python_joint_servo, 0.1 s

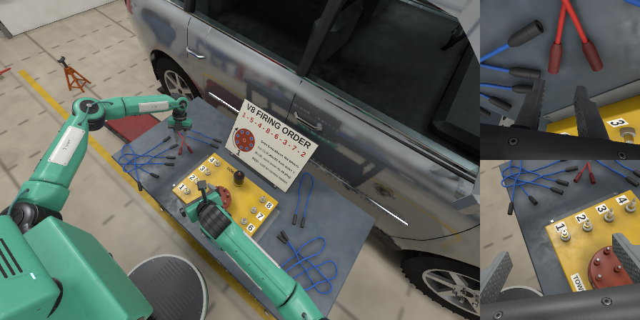R joints 89 44 -80 131 -100 49 19, 458 8 291, 22 74 -64, 96 -28 0, 110. L joints 96 39 -121 58 -52 87 47, 666 368 85, -36 -24 -90, 60 -80 -2, 32. Torso joints 700. Base. Camera 305 -279 1023, 43 30 -85, 64 -76 6
right.servo_j([1.553, 0.763, -1.404, 2.290, -1.737, 0.848, 0.325])
right.gripper.move(0.110)
left.servo_j([1.669, 0.672, -2.120, 1.008, -0.902, 1.516, 0.829])
left.gripper.move(0.032)
torso.move(0.700)
base.move(0.000, 0.000, 0.000)

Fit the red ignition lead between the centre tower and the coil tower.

left.servo_j([1.636, 0.688, -2.101, 0.986, -0.815, 1.433, 1.017])
